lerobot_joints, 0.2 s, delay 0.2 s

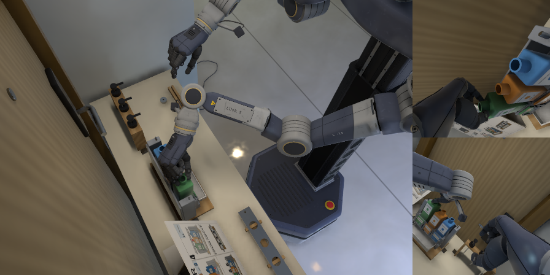R joints 95 77 -86 127 61 -41 24, 458 -270 302, 41 11 -90, 87 24 43, 26, tips 15 18 124, 16 75 125, 6 43 74, -10 40 66, -21 39 60. L joints -36 58 -8 47 -46 -95 25, 601 -4 202, -2 62 -79, -100 -8 -4, 9, tips 15 -29 124, 15 -62 125, 7 -45 62, -10 -43 56, -22 -42 51. Torso joints 629. Base. Camera 707 345 1058, -23 -44 -87, -87 49 -1
{"right_j1.pos": 95.4, "right_j2.pos": 77.3, "right_j3.pos": -85.9, "right_j4.pos": 127.4, "right_j5.pos": 60.8, "right_j6.pos": -41.5, "right_j7.pos": 23.6, "right_grip.pos": 27, "right_thumb_x.pos": 15.2, "right_thumb_y.pos": 18.1, "right_thumb_z.pos": 124.4, "right_index_x.pos": 15.6, "right_index_y.pos": 75.4, "right_index_z.pos": 125.4, "right_middle_x.pos": 6.4, "right_middle_y.pos": 43.4, "right_middle_z.pos": 74.3, "right_ring_x.pos": -10.0, "right_ring_y.pos": 40.5, "right_ring_z.pos": 65.9, "right_little_x.pos": -21.0, "right_little_y.pos": 39.3, "right_little_z.pos": 59.7, "left_j1.pos": -36.4, "left_j2.pos": 58.2, "left_j3.pos": -8.0, "left_j4.pos": 46.9, "left_j5.pos": -45.9, "left_j6.pos": -94.9, "left_j7.pos": 24.9, "left_grip.pos": 10, "left_thumb_x.pos": 15.3, "left_thumb_y.pos": -29.4, "left_thumb_z.pos": 124.0, "left_index_x.pos": 15.3, "left_index_y.pos": -62.4, "left_index_z.pos": 125.0, "left_middle_x.pos": 6.5, "left_middle_y.pos": -44.8, "left_middle_z.pos": 62.4, "left_ring_x.pos": -9.9, "left_ring_y.pos": -42.5, "left_ring_z.pos": 56.0, "left_little_x.pos": -21.7, "left_little_y.pos": -41.8, "left_little_z.pos": 51.2, "t1.pos": 629.4, "forward.pos": 0.0, "left.pos": 0.0, "turn_left.pos": 0.0}

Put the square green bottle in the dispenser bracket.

{"right_j1.pos": 95.4, "right_j2.pos": 77.3, "right_j3.pos": -85.9, "right_j4.pos": 127.4, "right_j5.pos": 60.8, "right_j6.pos": -41.5, "right_j7.pos": 23.6, "right_grip.pos": 27, "right_thumb_x.pos": 15.3, "right_thumb_y.pos": 17.9, "right_thumb_z.pos": 124.4, "right_index_x.pos": 15.6, "right_index_y.pos": 75.5, "right_index_z.pos": 125.4, "right_middle_x.pos": 6.4, "right_middle_y.pos": 43.4, "right_middle_z.pos": 74.5, "right_ring_x.pos": -10.1, "right_ring_y.pos": 40.6, "right_ring_z.pos": 65.6, "right_little_x.pos": -21.5, "right_little_y.pos": 39.3, "right_little_z.pos": 59.0, "left_j1.pos": -36.7, "left_j2.pos": 59.6, "left_j3.pos": -8.0, "left_j4.pos": 42.6, "left_j5.pos": -45.8, "left_j6.pos": -93.9, "left_j7.pos": 26.0, "left_grip.pos": 0, "left_thumb_x.pos": 17.2, "left_thumb_y.pos": -47.6, "left_thumb_z.pos": 118.4, "left_index_x.pos": 18.4, "left_index_y.pos": -46.3, "left_index_z.pos": 119.2, "left_middle_x.pos": 6.5, "left_middle_y.pos": -44.9, "left_middle_z.pos": 62.3, "left_ring_x.pos": -10.1, "left_ring_y.pos": -42.4, "left_ring_z.pos": 56.1, "left_little_x.pos": -21.2, "left_little_y.pos": -41.3, "left_little_z.pos": 51.5, "t1.pos": 629.4, "forward.pos": 0.1, "left.pos": 0.0, "turn_left.pos": 0.0}
